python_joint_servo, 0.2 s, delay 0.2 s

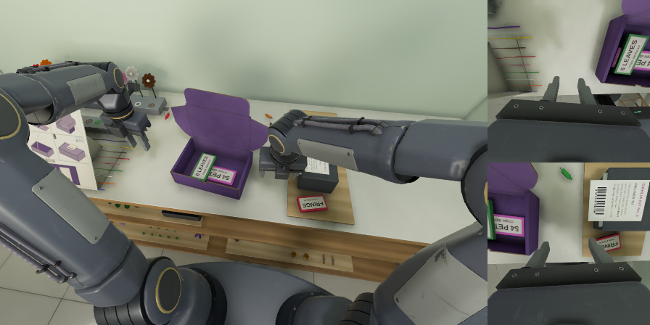R joints -47 27 -13 110 -25 47 45, 407 -22 881, 23 0 -97, 9 -100 2, 78. L joints 13 16 -8 92 -18 66 -20, 428 403 897, 0 0 -100, -9 -100 0, 36. Torso joints 398. Base. Camera 45 14 1403, 59 10 -80, 17 -98 0
right.servo_j([-0.824, 0.466, -0.232, 1.915, -0.430, 0.822, 0.783])
right.gripper.move(0.078)
left.servo_j([0.223, 0.278, -0.146, 1.604, -0.316, 1.154, -0.341])
left.gripper.move(0.036)
torso.move(0.398)
base.move(0.000, 0.000, 0.000)

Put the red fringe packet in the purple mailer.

right.servo_j([-0.538, 0.325, -0.219, 1.974, -0.333, 0.953, 0.281])
right.gripper.move(0.103)
base.move(0.000, 0.000, -0.001)
